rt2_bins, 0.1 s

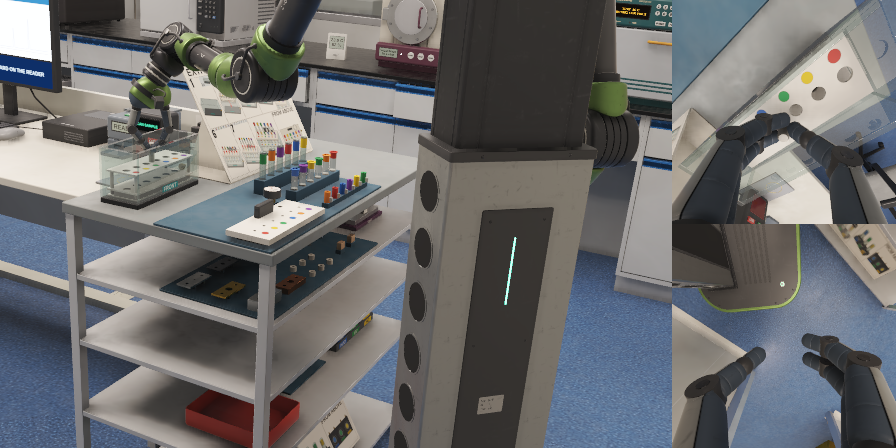R 151 -223 713, 0 0 -100, 100 0 0, 39, tips 0 -29 145, 12 28 147, -12 28 147. L 620 459 976, 4 -3 -100, -6 100 -3, 1, tips 0 12 145, 12 -2 144, -12 -11 147. Base. Camera -1176 649 1435, 89 -32 -33, -31 -95 7

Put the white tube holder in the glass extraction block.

0 128 128 128 128 128 128 175 128 128 128 128 128 128 128 128 128 128 128 128 128 128 128 255 128 131 130 128 128 128 128 123 130 128 128 128
